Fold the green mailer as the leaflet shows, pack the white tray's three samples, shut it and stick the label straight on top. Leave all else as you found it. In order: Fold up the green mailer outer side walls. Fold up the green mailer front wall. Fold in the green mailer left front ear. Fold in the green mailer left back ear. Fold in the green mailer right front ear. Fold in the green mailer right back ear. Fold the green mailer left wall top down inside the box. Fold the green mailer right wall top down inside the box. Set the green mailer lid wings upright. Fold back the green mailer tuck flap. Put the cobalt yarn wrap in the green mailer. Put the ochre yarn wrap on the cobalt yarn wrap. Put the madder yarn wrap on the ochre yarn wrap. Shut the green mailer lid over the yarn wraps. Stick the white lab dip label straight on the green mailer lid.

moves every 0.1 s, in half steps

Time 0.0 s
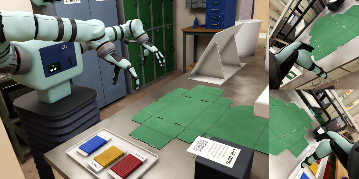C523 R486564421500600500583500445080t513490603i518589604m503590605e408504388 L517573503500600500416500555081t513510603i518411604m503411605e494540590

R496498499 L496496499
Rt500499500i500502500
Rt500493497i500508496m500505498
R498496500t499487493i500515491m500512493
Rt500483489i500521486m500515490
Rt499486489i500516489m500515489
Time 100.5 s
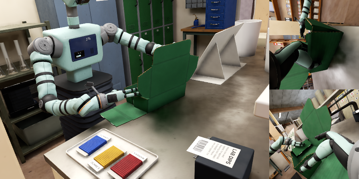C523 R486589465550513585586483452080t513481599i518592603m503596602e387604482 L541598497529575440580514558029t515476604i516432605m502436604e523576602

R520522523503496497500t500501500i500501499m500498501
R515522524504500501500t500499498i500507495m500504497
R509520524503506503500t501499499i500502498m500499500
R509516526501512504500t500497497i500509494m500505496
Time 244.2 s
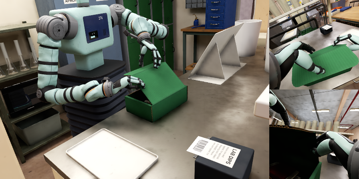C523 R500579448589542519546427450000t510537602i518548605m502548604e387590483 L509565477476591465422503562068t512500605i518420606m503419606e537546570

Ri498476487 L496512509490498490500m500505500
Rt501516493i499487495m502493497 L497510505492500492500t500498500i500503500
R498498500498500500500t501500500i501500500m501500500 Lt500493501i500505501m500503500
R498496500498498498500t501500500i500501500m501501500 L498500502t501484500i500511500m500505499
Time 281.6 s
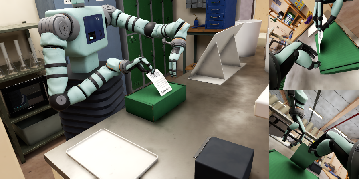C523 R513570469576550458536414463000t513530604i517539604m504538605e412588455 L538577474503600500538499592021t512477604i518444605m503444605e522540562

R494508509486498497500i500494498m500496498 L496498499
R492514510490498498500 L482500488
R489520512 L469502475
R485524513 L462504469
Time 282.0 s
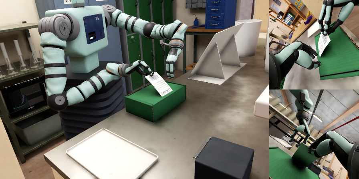C523 R512574471577547456535412468000t513529604i518538604m504538605e410588455 L534578470503600500538499592021t512477604i518444605m503444605e521540560

R485524513 L460506469
R487524513 L461510473
R487524513e491500504 L462516477500498500500
R489524512e493500503 L463524484
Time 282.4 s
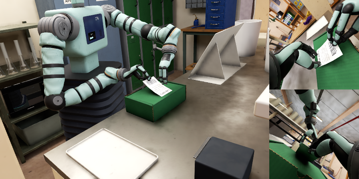C523 R509580474577546456535412468000t513529604i518538604m504538605e407589456 L525582464503600500537499593021t512477604i518444605m503444605e517542555

R490524510e493500505 L468526489
R494514509 L479516495
hold
hold
hold
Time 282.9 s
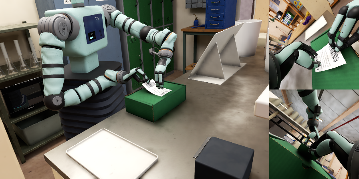C523 R508583475577547456535412468000t513529604i518538604m504538605e406589457 L521585463503600500537499593021t512477604i518444605m503444605e516544554

Rt501510497i499496499
L500498502
hold
hold
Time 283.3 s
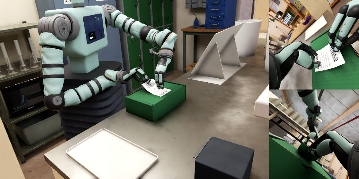C523 R508583475577547456535412468000t514530604i517539604m504538605e406589457 L522585463502600500537499593021t512477604i518444605m503444605e516544554

hold
L499506504
L499514504
L497518503
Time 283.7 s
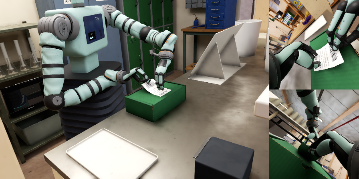C523 R508583475577547456535412468000t514530604i517539604m504538605e406589457 L522587463502600500537499593021t512477604i518444605m503444605e515545554

L497518503
L497512503
L500506502
L500508502
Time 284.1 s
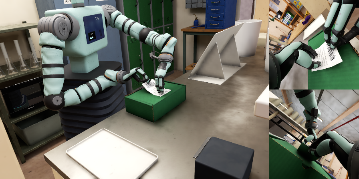C523 R508583475577547456535412468000t513530604i517539604m504538605e406589457 L521590463502600500537499593021t512477604i518444605m503444605e514546554

Rm500495497 L500512502t501500500
hold
Li499499500
Lt502500501
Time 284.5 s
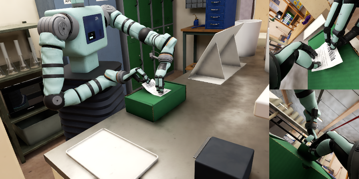C523 R508583475577547456535412468000t513530604i517539604m502538605e406589457 L521590463502600499537500593021t512478604i518444605m503445605e514546554

R498496500
Rt500507498i500496498m501497498
Rt500502499i500499499m501499499
Rt500499500i500501500m500501500 Lt503501501m500499501
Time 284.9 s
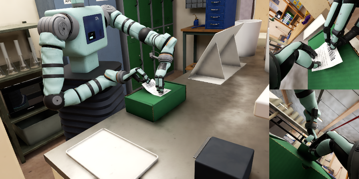C523 R508583475577547456535412468000t513529604i518539604m502538605e406589457 L521590463503600500537499593021t512477604i517444605m503444605e514546554

Rt500499500i500502500m500501500
Rt500498500i500502500m499502500 Li501499501
Rt500498500i500503500m499503500 Lm500498500
Rt499494500i500508501m499508500 Lt503501500
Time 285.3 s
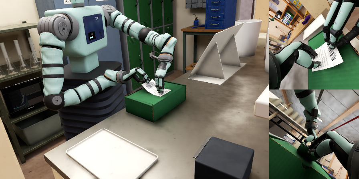C523 R508583475577547456535412468001t514526604i518541604m502540605e406589457 L521590463503600500537499593021t512477605i518444605m504444605e514546554

Rt499490500i500513501m499514500
Rt499490500i500512501m501513500 L499512504m500500501
Rt499492500 Lm500501500
Rt499495499m502504500
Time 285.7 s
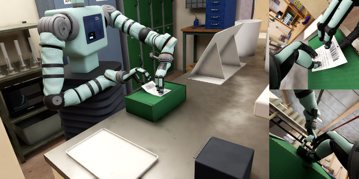C523 R508583475577547456535412468025t513516604i518554605m502554605e406589457 L521590463502600499537500593021t513478605i518445605m503443605e514546554

hold
Rt499499500
R495496505t499501500
R490496510t499502500 Lt502500500i500498500
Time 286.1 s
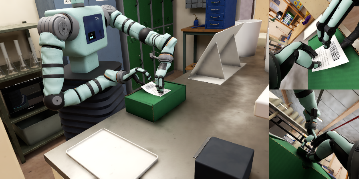C523 R508583475577547456535412468029t513514604i518555605m503555605e406589457 L521590463502600499537500593021t513478604i518445605m503444605e514546554

R489496512t499503500 Li500497500
R487494513t499503500
R484494515t501503500 Li500497501
R485494513
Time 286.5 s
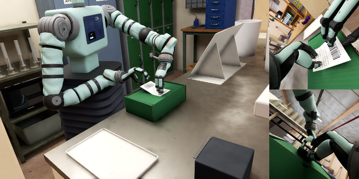C523 R506583477577546456535412468025t511517604i518555605m503555605e404589458 L521590463502600500538500593021t514478604i518445605m504445605e514546554

R490494508t502502500 Lt500499500
Rt501503500 Lt499500500m500499501
Rt501504500
Rt500504500 Li500496501
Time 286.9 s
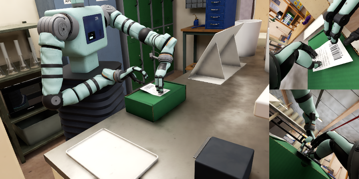C523 R505583478577547456535412468023t513520604i518555605m503555605e404589459 L521590463502600499537500593021t514478604i518445605m503445605e514547554

Rt500503500 Lm500498501
Rt500502500 Lt498499501
Li500496502
R502498498
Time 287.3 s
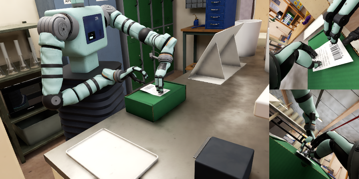C523 R505583478577547456535412468020t513523604i518555605m503555605e404589459 L521590463502600499537500593020t514477605i517444605m503444605e514546554

Lm500498501
Lt498501500i501496501
R500498500
Lt497501499i501495500
R486492481502500500500
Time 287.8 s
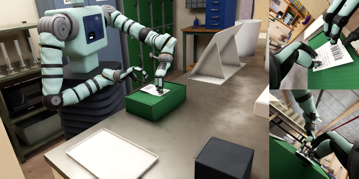C523 R504582477577547456535412468019t513523604i518555605m503555605e404589459 L521590463502600499537500593021t514477605i518444605m504443605e514547554

R463480445503498503500t500505499i500497499m500499500e455472451
R460476422508494508500t500501500i500498500e445454426 Li501495501
R475482419517488514500i500499500m500500501e452444420
R490490426522482519500t500503500i500498500m500499500 Lt498501500
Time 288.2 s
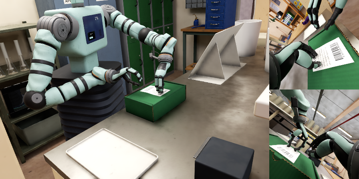C523 R497579461575557467545419462017t513525604i518553605m503555605e393580445 L521590463502600499537500593021t512478604i518444605m504444605e514547554

R500494436524482520500t500503500m500496500
R505496448524482520500i500497500m500495500
R508498457524482520500i500499500m500499500
R510498465524482520500t500505499i500496499m500499499e506424436
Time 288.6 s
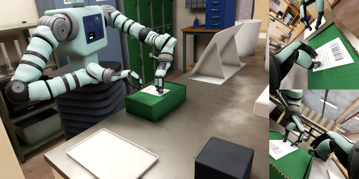C523 R498579451569572490562435456011t513528604i518551605m503551605e389565429 L521590463502600499537500593021t512478604i518444605m504444605e514547554

R512500472524482520500t500500501i500500501m500499500e513420439 Li501494502
R515504479524482522500t500502500i500499500m500498500
R518504485524482522500t500499501i500500501 Lt499500500
R516506491524482520500t500502500i500498500 Lt501500500
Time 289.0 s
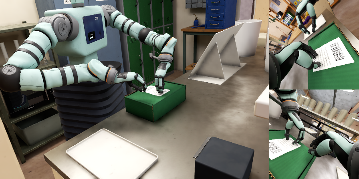C523 R501581447557581514577454455008t513529604i518549605m503550605e393548418 L521590463502600499537500593021t511478604i518445605m504444605e514547554

R516506493524480520500t500506498i500496498m500498499 Li500493501m499498501
R517514496522482519500t500502499i500498499m500499500
R515528495520484519500t500499500i500501500
R511532496515488514500 Lt501500500
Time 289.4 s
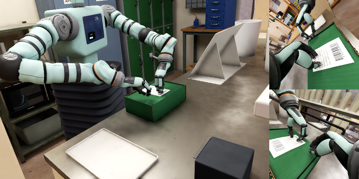C523 R504586447542584534587472460004t513531604i518548605m503548605e399537412 L521590463502600499538500593021t512478604i518445605m503444605e514547554

R505522497t500498501 Lm500498501
R500514500 L501510504502500498500i500492501
R500512502500500500500 L501508504
R500508502 L504508501
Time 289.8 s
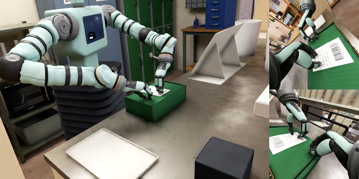C523 R504589446541584536588474460005t513531604i518549605m503549605e401538412 L521590463502600499538500593022t513478604i518444605m503443605e514547554

R500506502 L507506497
L511506494i500493502
L512506492i500494502
Rt499498501m500499501 L510508494
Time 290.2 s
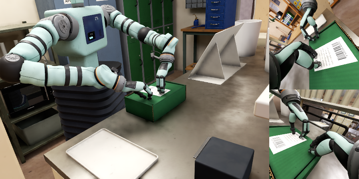C523 R504590446541584536588474460005t513531604i518549605m503549605e400538412 L523590461502600499538500593022t513478604i518443606m503443606e513545552

L507508497i500495501
hold
Li499495501m500499501
Rt498497500
L498508508m500500501
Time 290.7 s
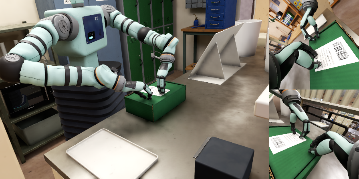C523 R504589446541584536588473460005t513531604i518549605m504549605e400538412 L523590461502600499538500593022t513478604i518443606m503443606e513545551

L487508520502496498500t500499500
Rm500499501 L476510527i500499500m500501500
L470510532502498500500i501502499m500501499
L468510534502496500500i501505499m500501499e514516538
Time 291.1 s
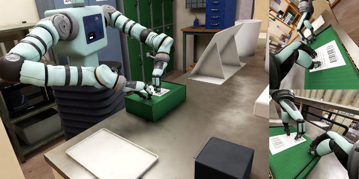C523 R504589446541584536588474460006t513530604i518549605m504547605e400538412 L518590466502600499535500594022t513477604i517441606m503444605e516549558

Rm499501501 L468510532i501505499
L468508532504498499500t500499500i501502500m500501500
L470508532504496501500t500495499i501503499m500502499
L471508530502496500500t501491498i500505499m500503499
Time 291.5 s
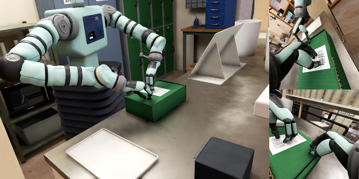C523 R504589446541583536588474461006t513530604i518549605m503548605e400538412 L511590473503600499532500595016t512474604i518445604m503446605e518551566

L469508530502498500500t501490497m500503499
Rt498499500m500502501 L476506525502498500500t501493498i500504499
Rt498499501 L489504514t500506502i501497502m500498502
L497504505i501495502m500497502
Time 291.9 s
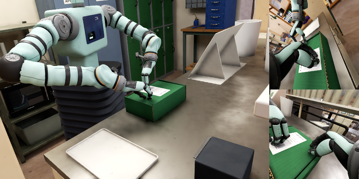C523 R504589446541584536588474460005t513530604i518549605m503548605e400538412 L507591476503600499531500595008t513470603i517450604m503448604e519553570

Lt499508502m500496502
Lt499505501i500493502m500496502
L500498500500500500500t499505501m501495502
Rt497498500m500501501 Lt499505501i500493502
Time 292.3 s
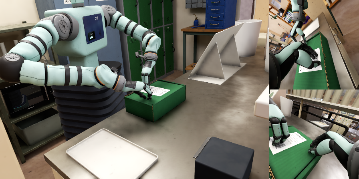C523 R504589446541584536588474460005t513531605i518549605m503549605e400538412 L507590476503600499531500595018t513476604i518446605m504446606e519553570

Rt497497500 L502500500t500502500i501494501
Lt500499500m500497501
L500498500
Li500497501
Rm500502502 Li500499501
